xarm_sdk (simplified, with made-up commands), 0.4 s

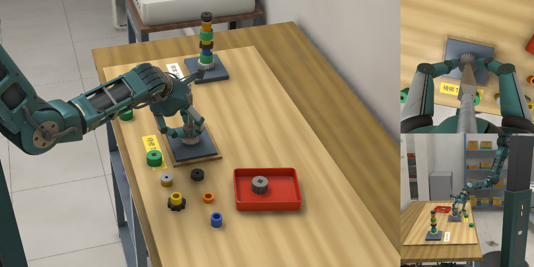R 83 508 69, 13 35 -93, 64 -74 -19, 31, tips 0 -28 152, 24 14 152, -13 8 152. Base. Camera 878 -333 962, -52 59 -62, 75 67 0
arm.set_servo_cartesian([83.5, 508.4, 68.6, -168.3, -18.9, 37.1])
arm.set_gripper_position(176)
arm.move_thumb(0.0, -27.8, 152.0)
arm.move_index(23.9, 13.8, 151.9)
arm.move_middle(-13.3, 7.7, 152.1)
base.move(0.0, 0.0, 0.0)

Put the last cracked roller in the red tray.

arm.set_servo_cartesian([82.7, 509.0, 88.3, -168.2, -19.0, 37.1])
arm.set_gripper_position(92)
arm.move_thumb(0.0, -22.8, 150.0)
arm.move_index(17.0, 9.8, 149.9)
arm.move_middle(-7.4, 3.7, 149.1)
